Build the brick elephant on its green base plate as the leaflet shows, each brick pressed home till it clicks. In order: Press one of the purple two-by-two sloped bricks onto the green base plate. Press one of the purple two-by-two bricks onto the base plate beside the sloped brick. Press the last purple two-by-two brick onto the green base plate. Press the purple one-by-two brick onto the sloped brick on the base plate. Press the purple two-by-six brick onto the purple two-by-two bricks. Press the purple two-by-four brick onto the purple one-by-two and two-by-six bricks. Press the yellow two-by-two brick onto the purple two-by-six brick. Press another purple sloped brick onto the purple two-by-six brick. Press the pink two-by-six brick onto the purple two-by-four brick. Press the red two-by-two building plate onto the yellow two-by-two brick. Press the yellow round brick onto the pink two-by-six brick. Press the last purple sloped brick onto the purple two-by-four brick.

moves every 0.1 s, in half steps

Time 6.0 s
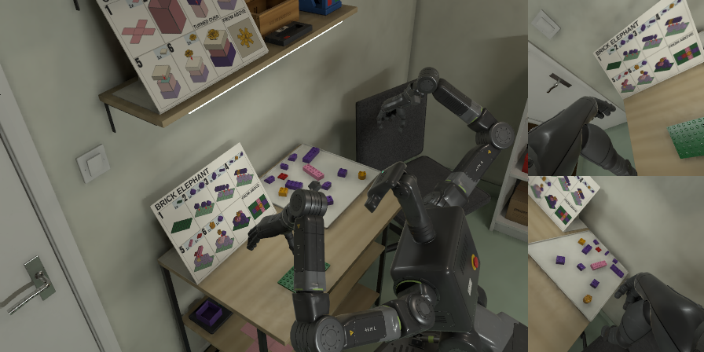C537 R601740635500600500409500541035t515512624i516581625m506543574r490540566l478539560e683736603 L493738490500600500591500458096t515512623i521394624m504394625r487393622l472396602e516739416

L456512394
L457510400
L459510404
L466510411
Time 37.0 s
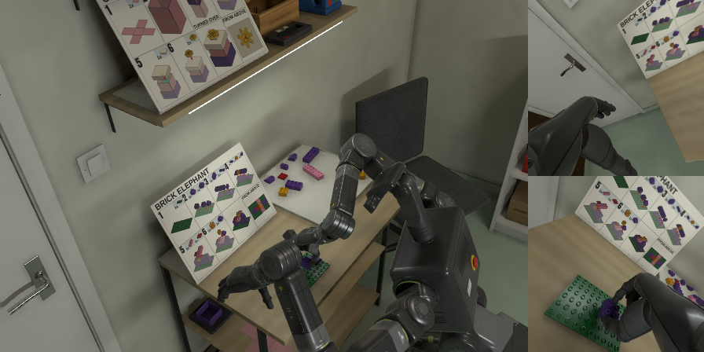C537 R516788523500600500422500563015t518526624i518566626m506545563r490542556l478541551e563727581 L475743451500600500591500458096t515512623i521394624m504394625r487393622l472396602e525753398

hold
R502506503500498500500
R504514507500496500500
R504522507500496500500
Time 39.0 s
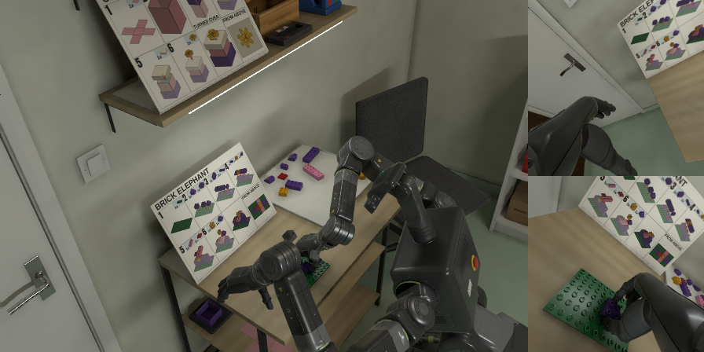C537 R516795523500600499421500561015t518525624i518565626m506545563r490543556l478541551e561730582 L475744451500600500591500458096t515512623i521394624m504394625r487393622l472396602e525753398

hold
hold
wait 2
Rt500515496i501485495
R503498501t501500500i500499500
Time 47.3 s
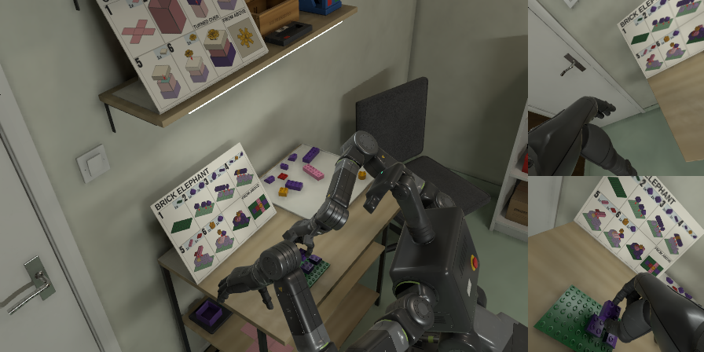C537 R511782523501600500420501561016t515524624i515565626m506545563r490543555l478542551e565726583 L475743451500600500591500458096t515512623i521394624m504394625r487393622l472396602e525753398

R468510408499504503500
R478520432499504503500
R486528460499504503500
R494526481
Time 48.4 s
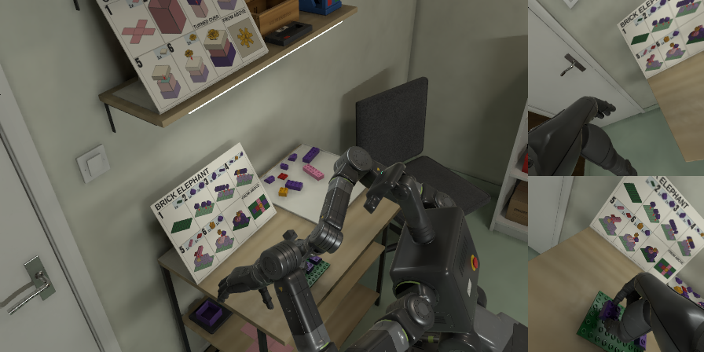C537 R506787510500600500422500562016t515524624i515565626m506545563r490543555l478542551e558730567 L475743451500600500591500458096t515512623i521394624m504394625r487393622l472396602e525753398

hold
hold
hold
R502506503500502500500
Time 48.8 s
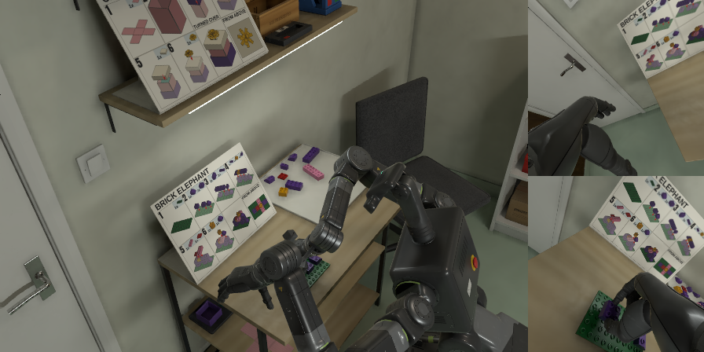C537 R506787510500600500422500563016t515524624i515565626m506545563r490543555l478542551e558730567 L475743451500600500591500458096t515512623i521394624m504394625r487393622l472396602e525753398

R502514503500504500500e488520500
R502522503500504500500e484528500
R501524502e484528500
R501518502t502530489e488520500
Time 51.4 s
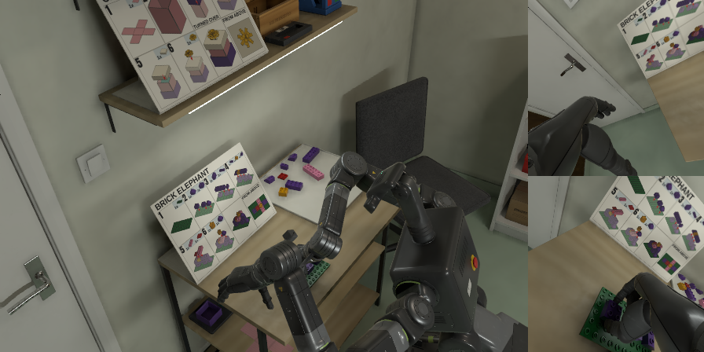C537 R506794511500600500423500564016t514524624i515564625m506545563r490543555l478542551e554735568 L475743451500600500591500458096t515512623i521394624m504394625r487393622l472396602e525753398

hold
R501498502500494500500
R501500502500490500500
R502500503500490500500
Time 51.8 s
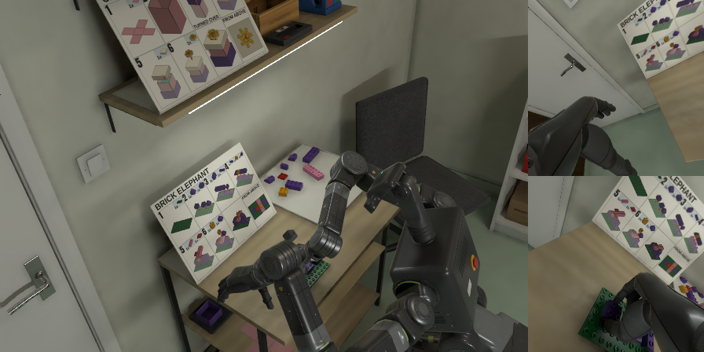C537 R506794511500600500421500561016t514524624i515564625m506545563r490543555l478542551e555735569 L475743451500600500591500458096t515512623i521394624m504394625r487393622l472396602e525753398

R503504501
R503506501
R503510501
R503508501
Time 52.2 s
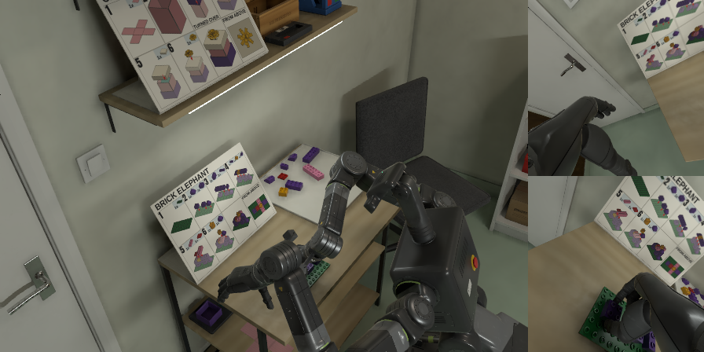C537 R506795511500600500420500560016t514524624i515564625m506545563r490543555l478542551e554736570 L475743451500600500591500458096t515512623i521394624m504394625r487393622l472396602e525753398

hold
hold
R503498501
R503492501
R503492501500504500500
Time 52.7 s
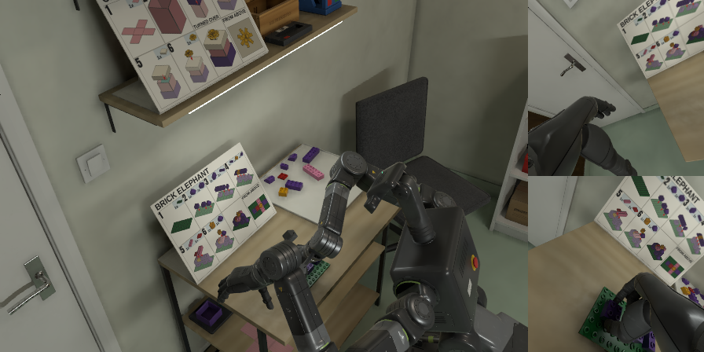C537 R506794511500600500420500560016t514524624i515564625m506545563r490543555l478542551e554736570 L475743451500600500591500458096t515512623i521394624m504394625r487393622l472396602e525753398

R504494500500506500500
R503498498500506500500
R502500499
R501506502e500500496
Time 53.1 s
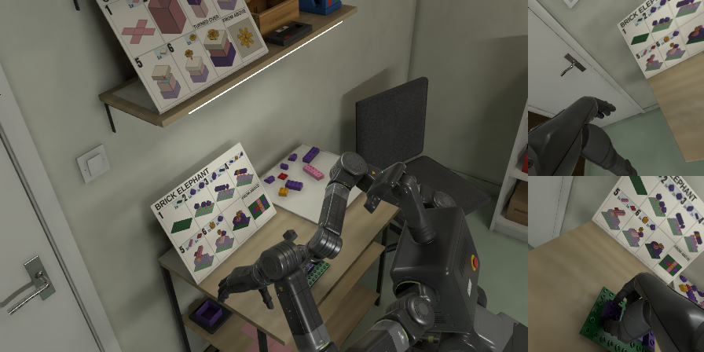C537 R506794511500600500422500562016t514524624i515564625m506545563r490543555l478542551e554736568 L475743451500600500591500458096t515512623i521394624m504394625r487393622l472396602e525753398

R504508502
R504506502
Rt502530490i505471488
hold
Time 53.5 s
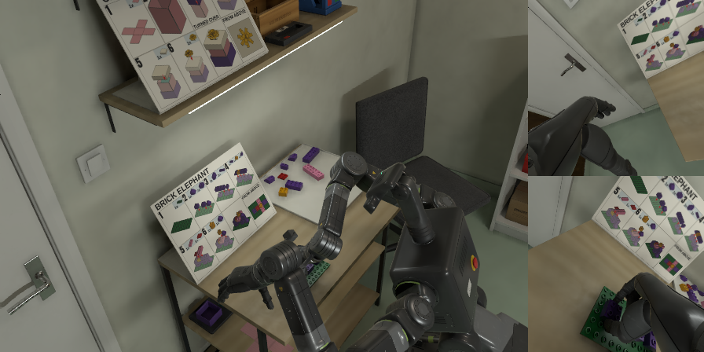C537 R506795511500600500422500563016t515524624i516564626m506545563r490543555l478542551e554736568 L475743451500600500591500458096t515512623i521394624m504394625r487393622l472396602e525753398

hold
R503500501t500516496i501485495
R502498499t499500500i499500500
Rt500499500i499501500
R503496501t500498500i500501500
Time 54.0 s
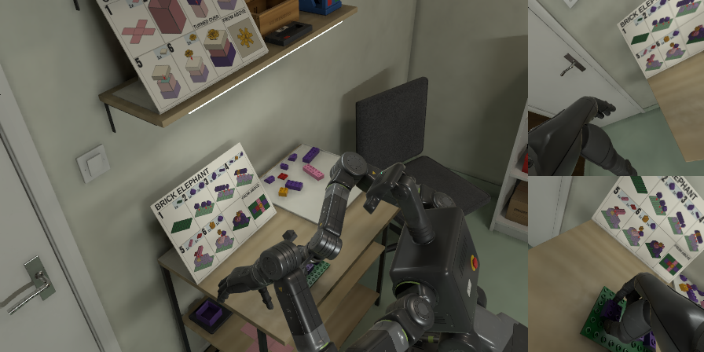C537 R506795511500600500422500563018t515523625i516566626m506545563r490543555l478542551e554736568 L475743451500600500591500458096t515512623i521394624m504394625r487393622l472396602e525753398

Rt500498500i500501500
R503490501t500498500i500502500
R503472501t500493500i499510500m500499504r500498504l500499503
R506454499t500495500m500499506
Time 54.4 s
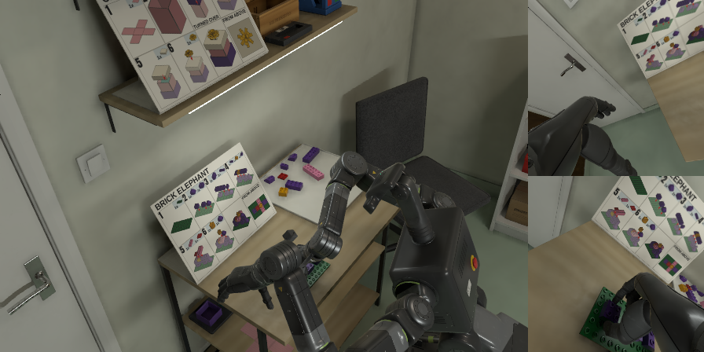C537 R506793511500600500422500562023t515519625i516570626m506545564r490543556l478541551e555735568 L475743451500600500591500458096t515512623i521394624m504394625r487393622l472396602e525753398

R527462482t500497500m500500506r500498507l501498506
R548482466m500500506r500500504
R542502469m500500505r500500503l500500503
R523512487m500499504r500500502l500500502e498500485
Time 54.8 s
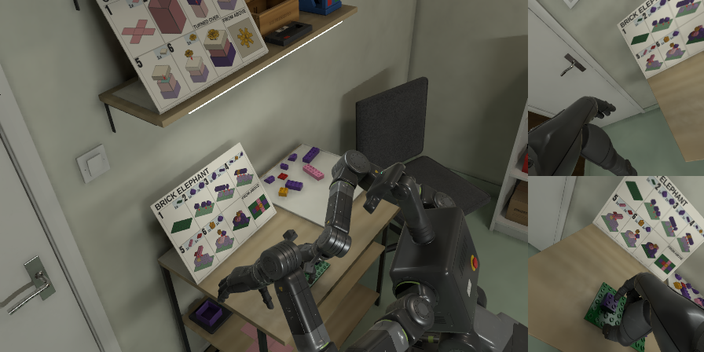C537 R512789506500600500422500563029t515516625i515577626m506544572r490541563l478539557e556732565 L475743451500600500591500458096t515512623i521394624m504394625r487393622l472396602e525753398

R506518499r500500502
R501520502t501501500m500500501r500500502
R501520502m500500501r500500502l501500501
R503524501t500501500
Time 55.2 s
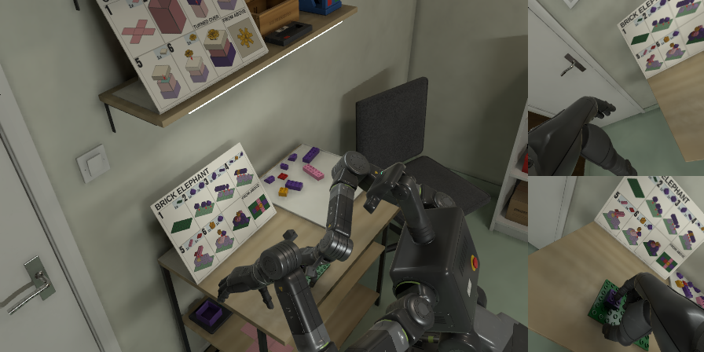C537 R512791506499600500422499563029t515517625i515577626m506544574r490541565l478539559e555733565 L475743451500600500591500458096t515512623i521394624m504394625r487393622l472396602e525753398

Rr500499501
R503516501i500501500l500500501
R503502501
R503484501
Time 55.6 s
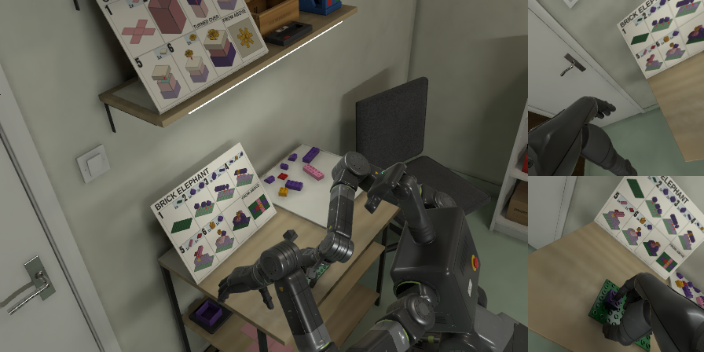C537 R512792506498600501422498563028t515517625i515576625m506543574r490540566l479539560e555733565 L475743451500600500591500458096t515512623i521394624m504394625r487393622l472396602e525753398

R504466502
R504452502
R505462502
hold
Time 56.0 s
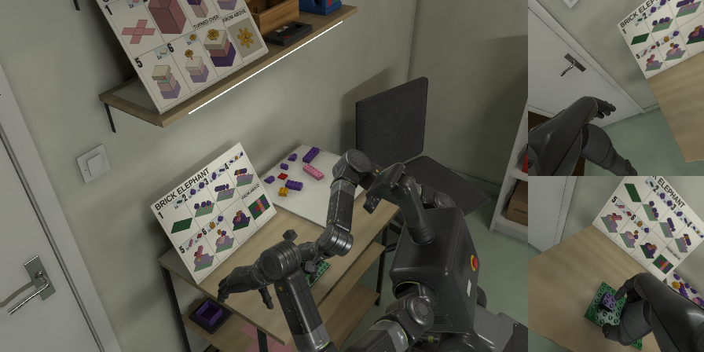C537 R512786506500600500422500563028t515517625i515577625m506543574r490540566l479539560e557731565 L475743451500600500591500458096t515512623i521394624m504394625r487393622l472396602e525753398

hold
hold
hold
R502482515
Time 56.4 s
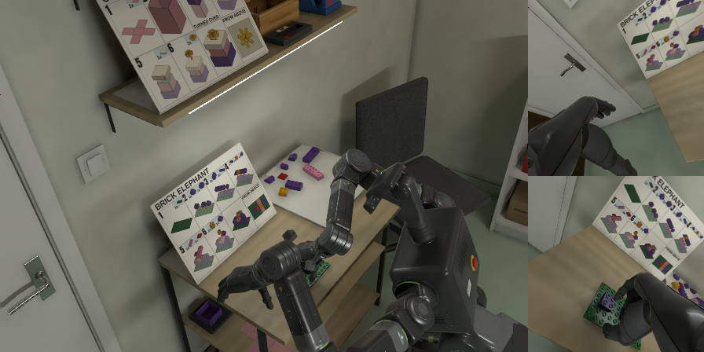C537 R512786506500600500422500563028t515517625i515577625m506543574r490540566l479539560e557731565 L475743451500600500591500458096t515512623i521394624m504394625r487393622l472396602e525753398

R499468535e513484527
R496464569
R493476598
R490486625
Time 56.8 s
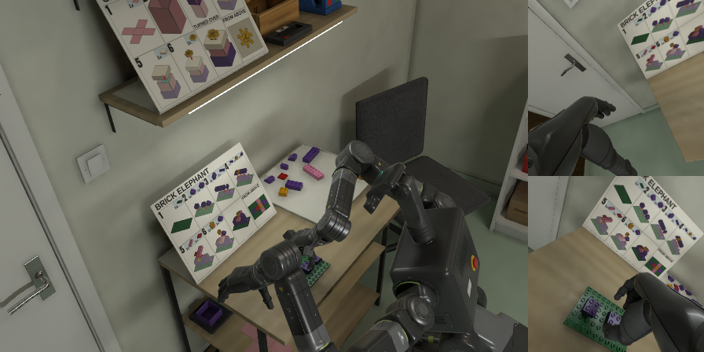C537 R512780517500600500422500563028t515517625i515577625m506543574r490540566l479539560e560729575 L475743451500600500591500458096t515512623i521394624m504394625r487393622l472396602e525753398

R489494642e536512617
R488496654e547518623
R488498654e553524617
R490498653500502500500e559526609
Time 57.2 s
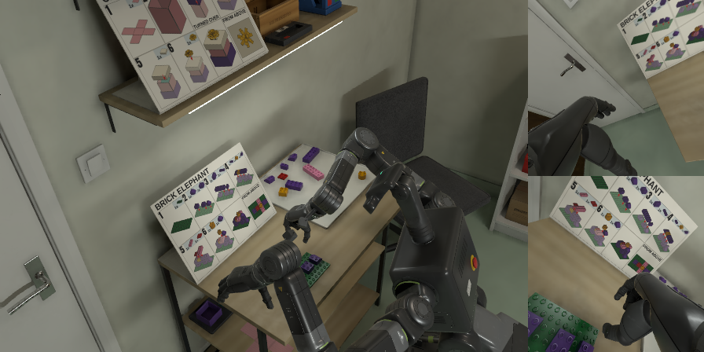C537 R510780545500600500422500563028t515517625i515577625m506543574r490540566l479539560e570732599 L475743451500600500591500458096t515512623i521394624m504394625r487393622l472396602e525753398

R489498651e562530598
R489498655e567532591
R487498656e567536582
R488498654e568534572
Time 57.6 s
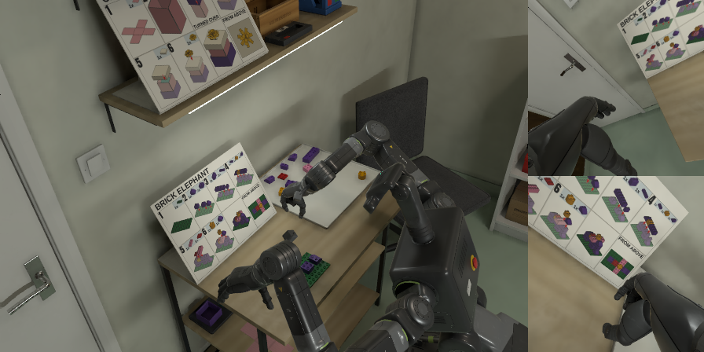C537 R508780575500600500422501563028t515517625i515577625m506543574r490540566l479539560e583738616 L475743451500600500591500458096t515512623i521394624m504394625r487393622l472396602e525753398

R490498653e561536560
R490500653e555534549
R486498655e549534541
R488496654e541528532
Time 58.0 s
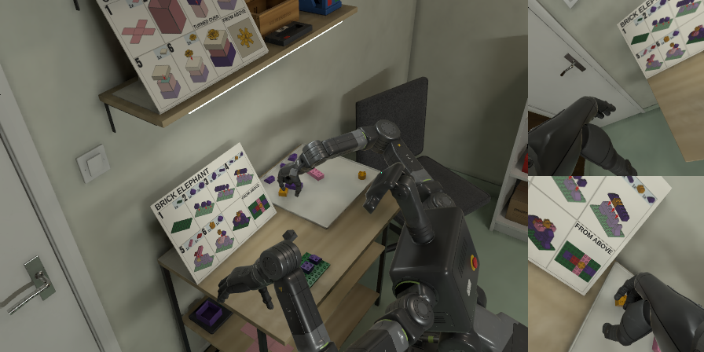C537 R506780601501600500422501563028t515517625i515577625m506543574r490540566l479539560e595744626 L475743451500600500591500458096t515512623i521394624m504394625r487393622l472396602e525753398

R488498654e533528525
R488500654e522526519
R487500652e511522512
R490500648e501518506
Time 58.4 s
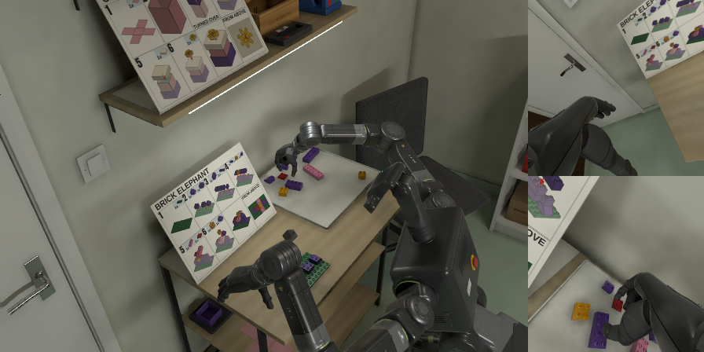C537 R504780634501600499422501563028t515517625i515577625m506543574r490540566l479539560e601749630 L475743451500600500591500458096t515512623i521394624m504394625r487393622l472396602e525753398

R491504638
R491512622501502502500
R492524599
R493536564
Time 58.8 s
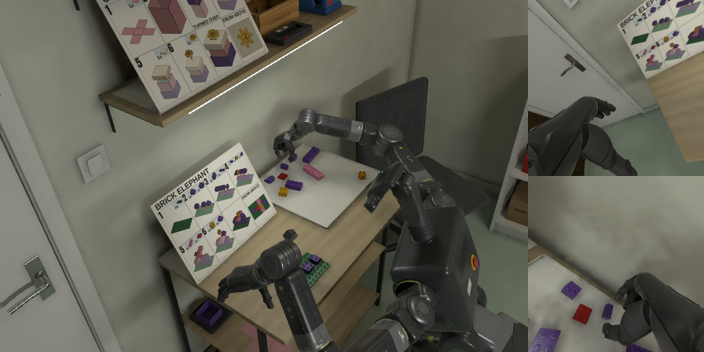C537 R503783659501600499423501564028t515517625i515577625m506543574r490540566l479539560e598752631 L475743451500600500591500458096t515512623i521394624m504394625r487393622l472396602e525753398

R496542534
R500530512
hold
hold
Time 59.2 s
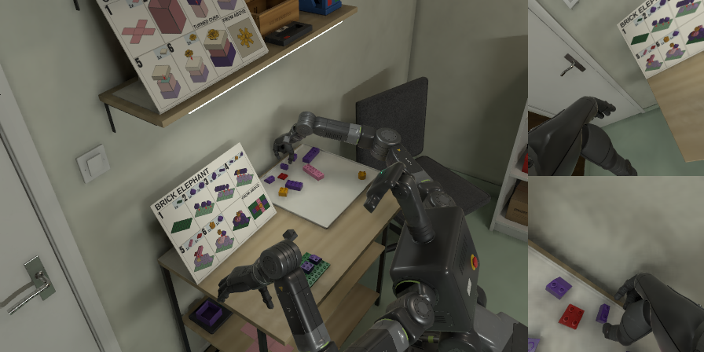C537 R503789663500600500423500564028t515517625i515577625m506543574r490540566l479539560e598756631 L475743451500600500591500458096t515512623i521394624m504394625r487393622l472396602e525753397

hold
hold
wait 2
R501498497
hold
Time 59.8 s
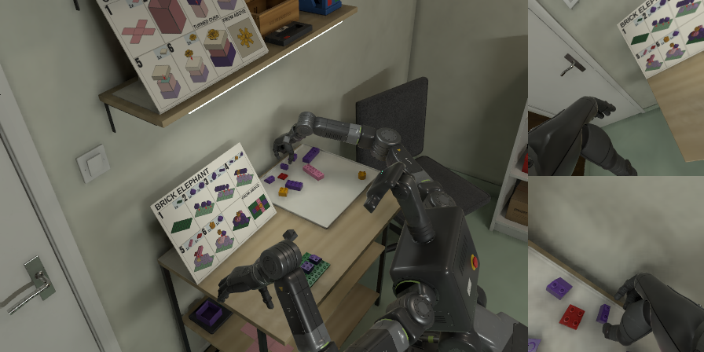C537 R503789663500600500423500564028t515517625i515577625m506543574r490540566l479539560e598756631 L475743451500600500591500458096t515512623i521394624m504394625r487393622l472396602e525753397

R501498497
hold
hold
R502510496500486500500t500505500i500495500
R502522495500474500500
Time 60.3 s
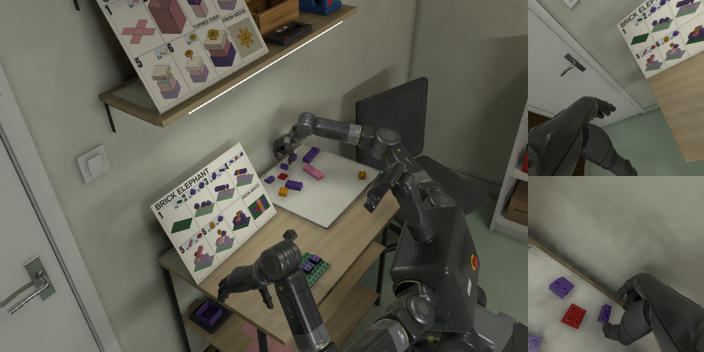C537 R503790663500600500420500560025t515519625i515574625m506543574r490540566l479539560e598756631 L475743451500600500591500458096t515512623i521394624m504394625r487393622l472396602e525753397

R502530496500476500500t500505500i500495500
R502524499t500505500i500495500e504508502
R502512499t500504500i500495500
R503502498t500505500i500495500
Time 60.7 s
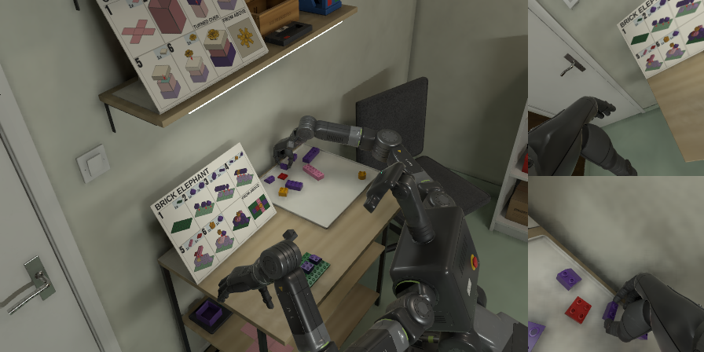C537 R503794662500600500415500553018t515524625i515570626m506543574r490540566l479539560e599758632 L475743451500600500591500458096t515512623i521394624m504394625r487393622l472396602e525753398

Rt500505500i500494500
R503498501t501510498i502490498m500500499r500500499l500500499
Rt502519494i503480493m500500497r500500497l500500497
Rt503528490i505472489l501500497
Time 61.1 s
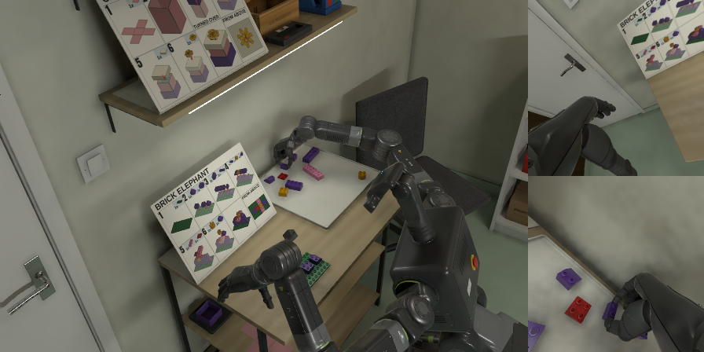C537 R503794662500600500415500553015t515526625i516567626m506543573r490540565l478539559e600758632 L475743451500600500591500458096t515512623i521394624m504394625r487393622l472396602e525753398

Rm500500497r500500497
Rt503529490i503473490m500500497r500500497l501501498
Ri499472489m500500497l501500498
R502484499t507528490m500500497r500500497l500500498
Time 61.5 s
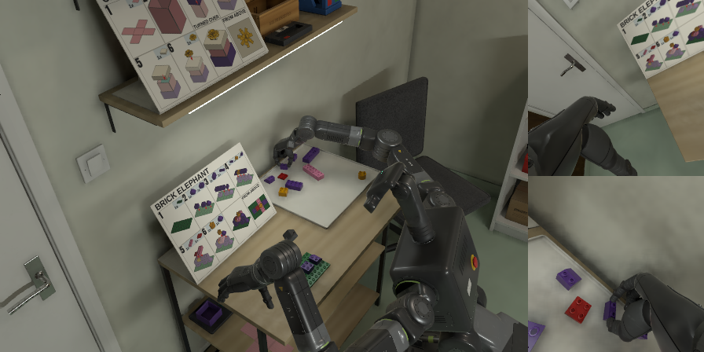C537 R503794662500600500415500553013t512527624i522566626m506544569r490540561l479540555e600758632 L475743451500600500591500458096t515512623i521394624m504394625r487393622l472396602e525753398

R502460499m500500497r500501497l500500498
R505440481t509528490m500500497l500500498
R512434447500502500500
R519446409t509528490m500500497r500501498l500501498
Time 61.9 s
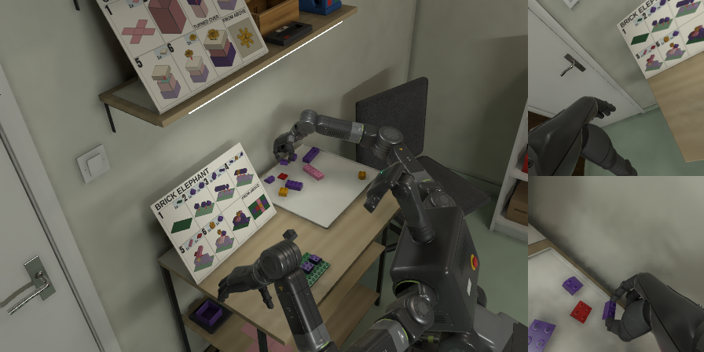C537 R503786659500600500416500554013t514527624i521567626m506544566r490541559l479540553e600755632 L475743451500600500591500458096t515512623i521394624m504394625r487393622l472396602e525753398

R525464378500504500500e523478503
R529484360e520478503
R529494353500504500500m500501499r500501499l500501499e510478497
R529498348e496482493
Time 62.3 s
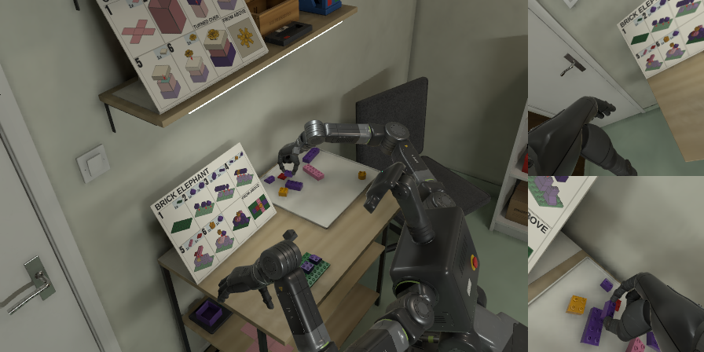C537 R508781630499600501417499556014t518527624i521567626m506544563r490542557l478541551e605750632 L475743451500600500591500458096t515512623i521394624m504394625r487393622l472396602e525753398

R528498351499504498500e484480488
R529500348e471476482
R529498348499504498500t506529489r499501499e460470474
R529498348e449468467
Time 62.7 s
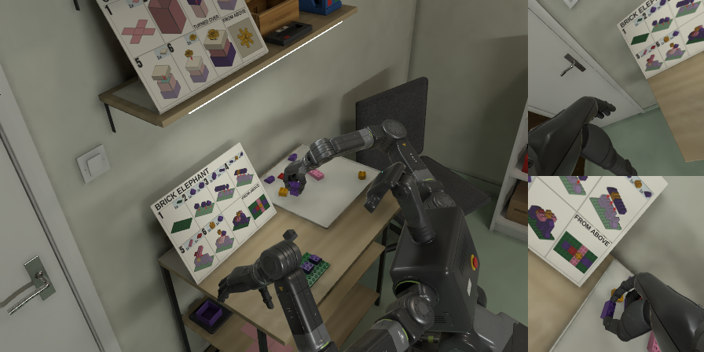C537 R512781601500600501418499558014t519527624i521567626m506545563r490543556l478542551e600746629 L475743451500600500591500458096t515512623i521394624m504394625r487393622l472396602e525753398

R528498351497502499500e445464460
R528498351497502499500e435460447
R530500350499504498500e431458438
R530498350e423460424
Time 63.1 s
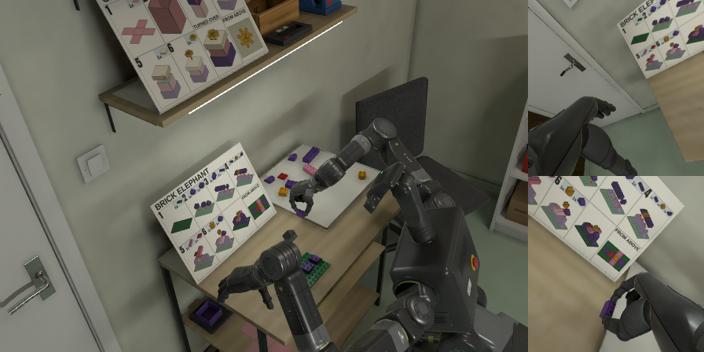C537 R516781572500600500420500559014t521527624i521567626m506545563r489543556l478542551e589738620 L475743451500600500591500458096t515512623i521394624m504394625r487393622l472396602e525753398

R529496353500504500500e425460416
R529498357e428464410
R528502367e437466405
R524506381497502499500
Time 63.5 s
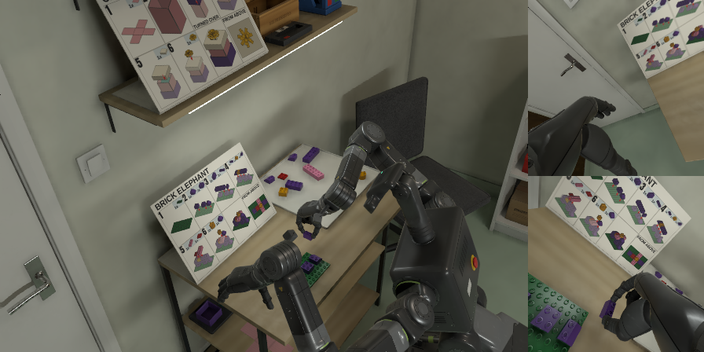C537 R520781547500600501421499561014t521527624i521567626m506545563r489543556l478542551e575730603 L475743451500600500591500458096t515512623i521394624m504394625r487393622l472396602e525753398

R520512401497504499500
R516520427
R511528455500502500500
R508526477
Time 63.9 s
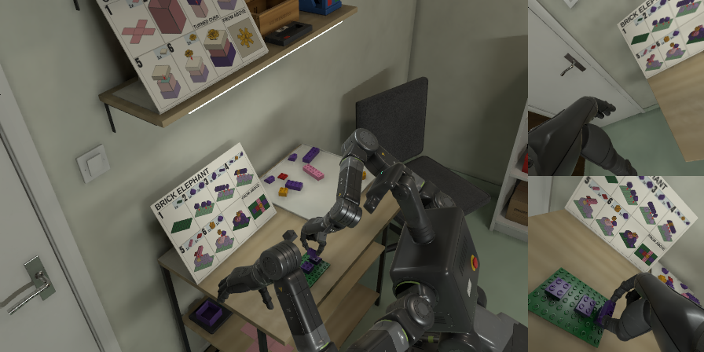C537 R522786531500600500422500562014t521527624i521567626m506545563r489543556l478542551e567729591 L475743451500600500591500458096t515512623i521394624m504394625r487393622l472396602e525753398

hold
R502504499
hold
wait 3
R504498502
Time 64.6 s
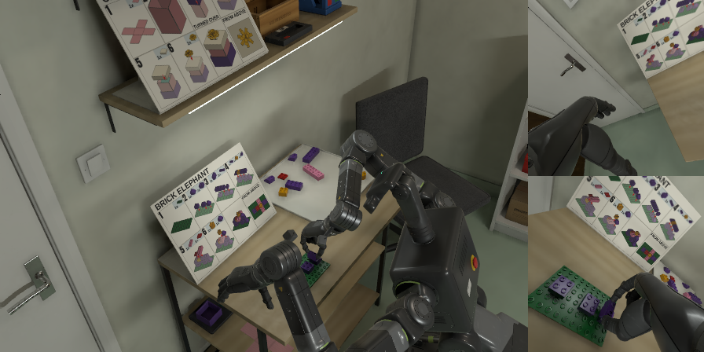C537 R522787530500600500422500562014t521527624i521567626m506545563r489543556l478542551e565730590 L475743451500600500591500458096t515512623i521394624m504394625r487393622l472396602e525753398

hold
hold
R502496503
Rt502528490i499471488
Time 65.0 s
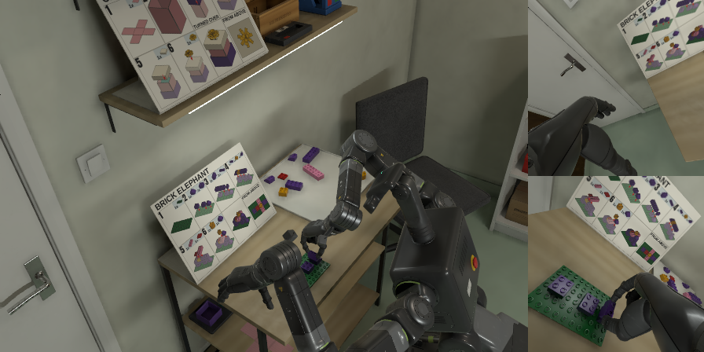C537 R522787531500600500422500562014t521527624i521567626m506545563r489543556l478542551e566730590 L475743451500600500591500458096t515512623i521394624m504394625r487393622l472396602e525753398

hold
R503498501
R507498505
R510500510
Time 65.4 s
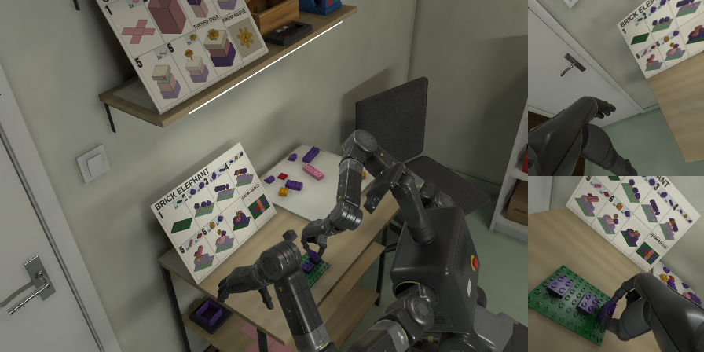C537 R523787531500600500422500562014t521527624i519567626m506545563r489543556l478542551e566730590 L475743451500600500591500458096t515512623i521394624m504394625r487393622l472396602e525753398

hold
R506502506
R503504501
R503504501
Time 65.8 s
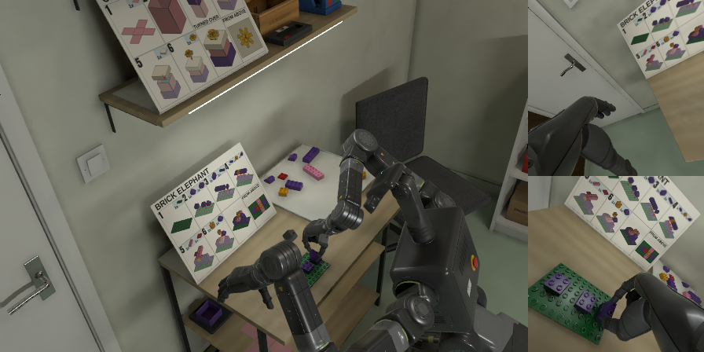C537 R524788532500600500422500562014t521527624i519567626m506545563r489543556l478542551e566730592 L475743451500600500591500458096t515512623i521394624m504394625r487393622l472396602e525753398

R503504501
R503506501
R503512501t501528490
R501518502
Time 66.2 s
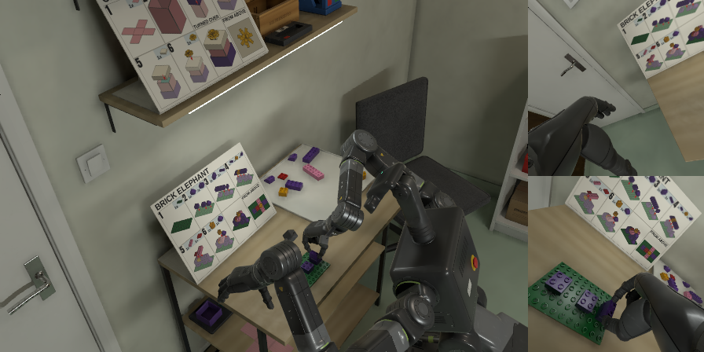C537 R524789532500600500422500562014t520527624i519567626m506545563r489543556l478542551e566730592 L475743451500600500591500458096t515512623i521394624m504394625r487393622l472396602e525753398

R501518502
R504514502
hold
hold
R504506502
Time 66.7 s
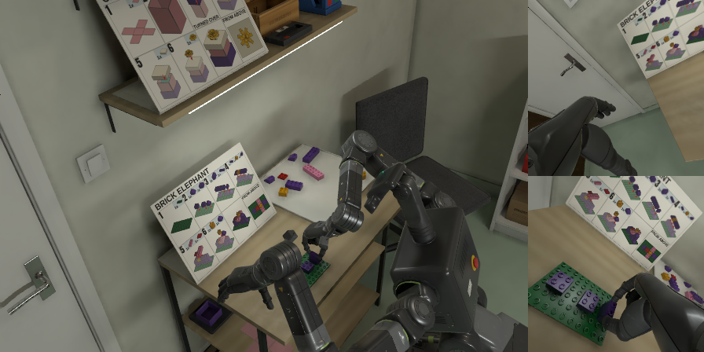C537 R523790532499600500422499562014t520527624i519567626m506545563r489543556l478542551e565731592 L475743451500600500591500458096t515512623i521394624m504394625r487393622l472396602e525753398

R504502502
hold
hold
R504500502t500521493i500477491
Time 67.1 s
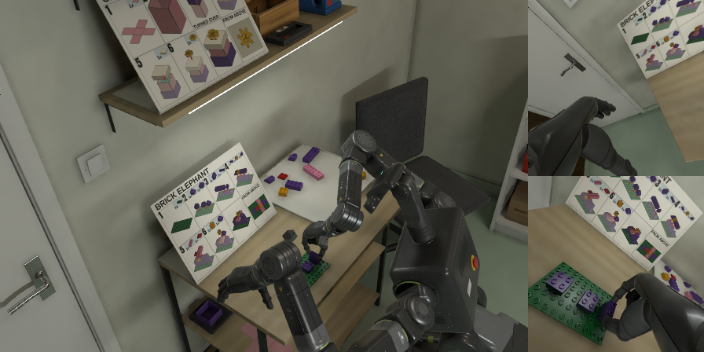C537 R523790532500600500422500562014t520527624i519567626m506545563r489543556l478542551e565731592 L475743451500600500591500458096t515512623i521394624m504394625r487393622l472396602e525753398

R504498502t500507498i499492498
R504498502t500499500i501500500
R504496502t501499500i501502500
Rt500499500i501502500
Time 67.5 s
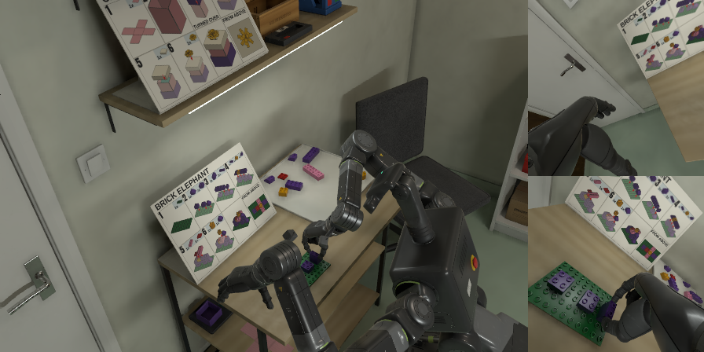C537 R524789532500600500422500562018t520524625i519569626m506545563r489543556l478542551e566731592 L475743451500600500591500458096t515512623i521394624m504394625r487393622l472396602e525753398

R503490501t500499500i501502500
R504472502500498500500t499494500i500505500m500500502r500499501l500499501e510486501
R501454511t497492500i498508500m500499506r500499502l500500503e518480508
R504450544t496494500i497506500m500500506r500498506l500499503e532486537
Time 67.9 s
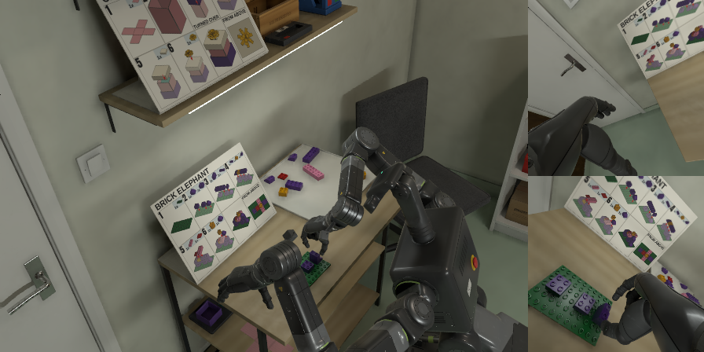C537 R524784533500600500421500562027t519518625i518575626m506544567r490542557l478541553e568728592 L475743451500600500591500458096t515512623i521394624m504394625r487393622l472396602e525753398

R504462580i497503500m500500506r500499504l501498506e547500570
R504476617500498500500t498500500m500500506r501498504l501499503
R504488638r501498503l500500503
R506494648500496500500t499500500r500499503l500500502
